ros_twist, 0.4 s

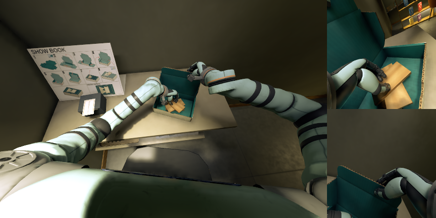R 501 -74 231, 32 44 -84, 95 -19 27, 0, tips 14 33 105, 23 43 104, 4 43 105. L 459 -17 44, -16 -17 -97, -70 72 -1, 15, tips 13 -25 105, 18 -53 106, 3 -52 105. Base. Head 6 56. Camera 108 6 603, 47 5 -88, 10 -100 -1

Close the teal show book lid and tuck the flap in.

right_twist: {linear: {x: 0.002, y: 0.000, z: -0.005}, angular: {x: -0.11, y: -0.65, z: 0.01}}
right_gripper: {position: 0.000}
right_thumb: {thumb_x: 0.000, thumb_y: 0.000, thumb_z: 0.000}
right_index: {index_x: -0.002, index_y: -0.003, index_z: -0.003}
right_middle: {middle_x: 0.000, middle_y: 0.000, middle_z: 0.000}
left_twist: {linear: {x: 0.000, y: 0.000, z: 0.000}, angular: {x: 0.00, y: 0.00, z: 0.00}}
left_gripper: {position: 0.021}
left_thumb: {thumb_x: 0.000, thumb_y: 0.000, thumb_z: 0.000}
left_index: {index_x: 0.000, index_y: 0.000, index_z: 0.000}
left_middle: {middle_x: 0.000, middle_y: 0.000, middle_z: 0.000}
cmd_vel: {linear: {x: 0.000, y: 0.000}, angular: {z: 0.000}}
head: {pan: 0.00, tilt: 0.00}
